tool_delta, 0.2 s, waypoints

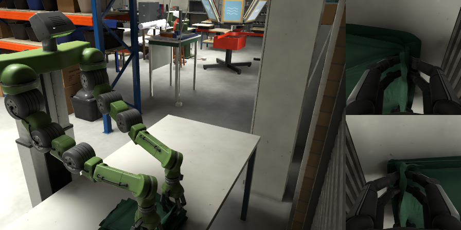R -82 871 786, 4 100 0, -87 4 49, 2, tips 18 -11 144, 18 8 144, -18 9 144, -18 -9 143. L 7 871 944, 2 100 -3, 87 -4 -48, 4, tips 19 12 144, 18 -8 143, -18 -10 144, -18 11 144. Base. Camera 1702, 0 41 91, 100 -1 0

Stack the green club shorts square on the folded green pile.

R501495503502500500498t501516493i500478488m500476487r500522489 L500505502498500500496t500481491i500525487m500527485r500473485 B500500500
